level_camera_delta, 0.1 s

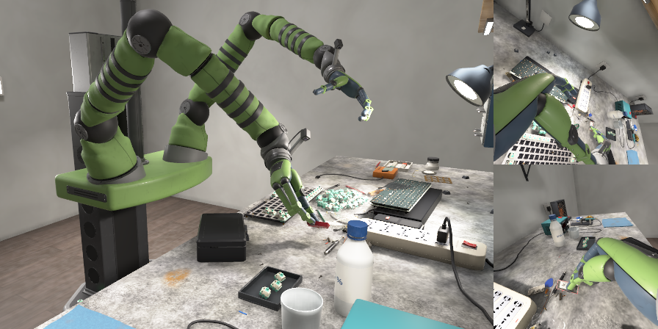R 142 296 771, 53 76 -38, -49 -10 -87, 0, tips 17 32 147, 16 47 143, 6 34 74. L 251 65 1030, -43 42 -80, -87 -43 24, 118, tips 15 27 141, 23 -110 144, 6 -110 144. Camera 345, 0 22 97, 100 -1 0

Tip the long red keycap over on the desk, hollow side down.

R488501492481491509500t499502500i500498499m500500498 L500500500
